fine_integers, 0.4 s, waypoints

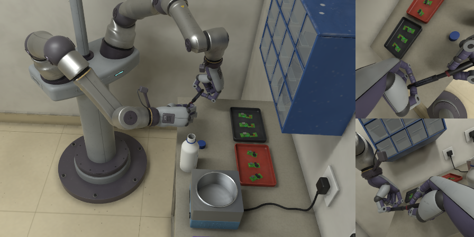R 645 32 93, -28 86 -43, 91 38 16, 0, tips 16 38 137, 23 60 136, 6 37 99, -11 31 88. L 595 132 69, -53 -27 -80, -66 -47 59, 0, tips 17 -39 113, 24 -61 113, 6 -32 79, -11 -28 71. Camera 1283 -655 952, -51 50 -70, 67 74 5
64456,3193,9253,-11010,-18370,-8820,0,1596,3760,13727,2328,6043,13593,550,3717,9885,-1088,3062,8816,59480,13180,6925,22691,-12181,-4932,0,1700,-3933,11327,2396,-6072,11344,550,-3186,7868,-1101,-2792,7071

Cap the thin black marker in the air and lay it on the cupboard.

64292,3834,9124,-10798,-18299,-8810,0,1778,5282,13266,2245,5189,13234,550,3644,9916,-1091,3067,8832,59496,13166,6934,22685,-12188,-4930,41,1808,-4731,10726,2296,-5274,10945,550,-3194,7868,-1089,-2799,7068
